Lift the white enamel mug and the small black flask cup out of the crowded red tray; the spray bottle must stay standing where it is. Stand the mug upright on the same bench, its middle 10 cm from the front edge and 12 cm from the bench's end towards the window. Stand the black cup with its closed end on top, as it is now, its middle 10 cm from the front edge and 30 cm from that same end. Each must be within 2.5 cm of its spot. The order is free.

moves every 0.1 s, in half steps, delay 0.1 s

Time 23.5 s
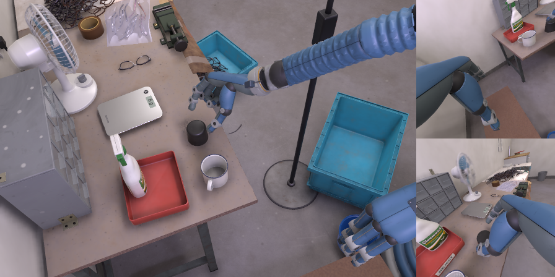C556 R475757442443574464445499584056t526518698i526631700m511570619r481564606e608642407 L586742333501600500594500534154t526517696i537333698m507332700r478331694e679616271

R561424490
R548438493
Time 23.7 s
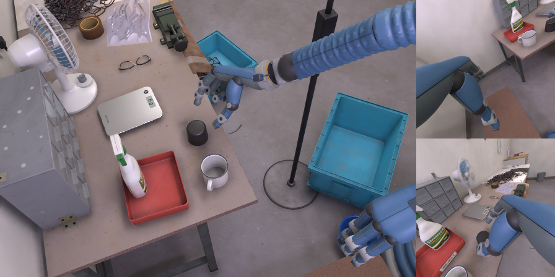C556 R480750442443574464445499584056t526518698i526631700m511570619r481564606e613635405 L586742333501600500594500534154t526517696i537333698m507332700r478331694e679616271

R534458494
hold
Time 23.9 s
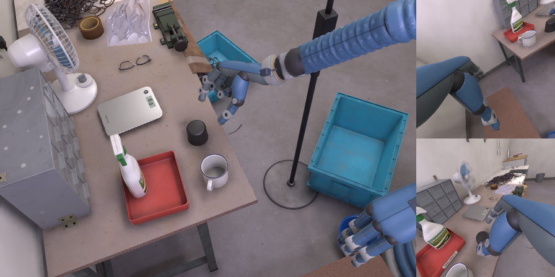C556 R485745441443574464445499584056t526518698i526631700m511570619r481564606e619628405 L586742333500600500594500534154t526517696i537333698m507332700r478331694e679616271

hold
hold
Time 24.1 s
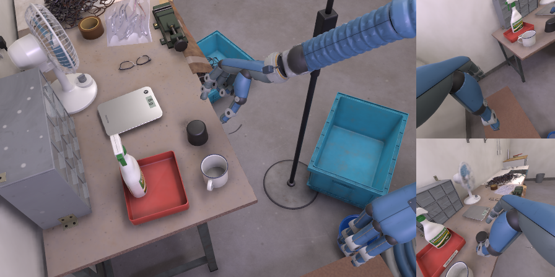C556 R485744441444574464445499584056t526518698i526631700m511570619r481564606e620627405 L586742334500600500594500534154t526517696i537333698m507332700r478331694e679616271

hold
hold
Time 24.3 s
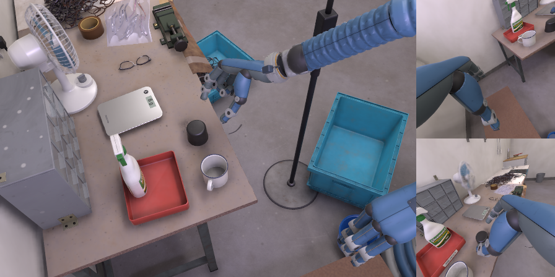C556 R485745441444574463445500583056t526518698i526631700m511570619r481564606e620627406 L586742334500600500594500534154t526517696i537333698m507332700r478331694e679616272

hold
hold
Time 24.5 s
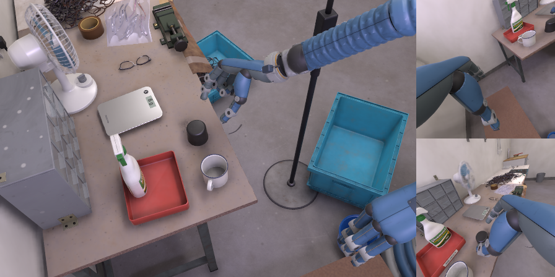C556 R485744441444574463445500583056t526518698i526631700m511570619r481564606e620627406 L586742334500600500594500534154t526517696i537333698m507332700r478331694e679616272

hold
hold
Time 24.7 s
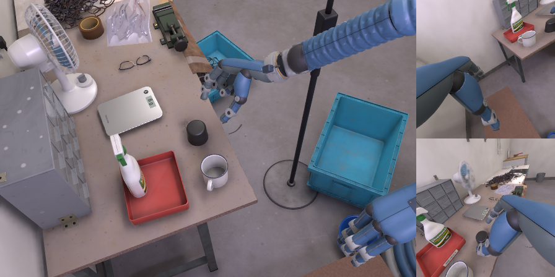C556 R485744441444574463445500583056t526518698i526631700m511570619r481564606e620627407 L586742334500600500594500534154t526517696i537333698m507332700r478331694e679616272

hold
hold
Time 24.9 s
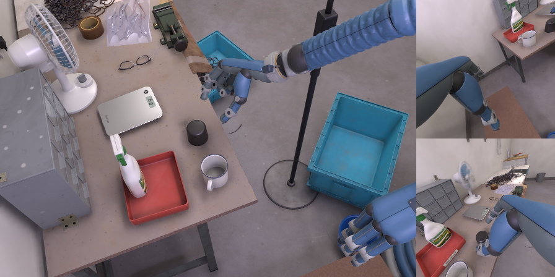C556 R485744441444574463445500583056t526518698i526631700m511570619r481564606e620627407 L586742333500600500594500534154t526517696i537333698m507332700r478331694e679616272

hold
hold
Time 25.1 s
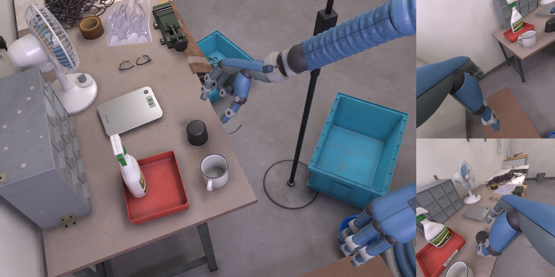C556 R485744441444574463445500583056t526518698i526631700m511570619r481564606e620627407 L586742333500600500594500534154t526517696i537333698m507332700r478331694e679616272

done
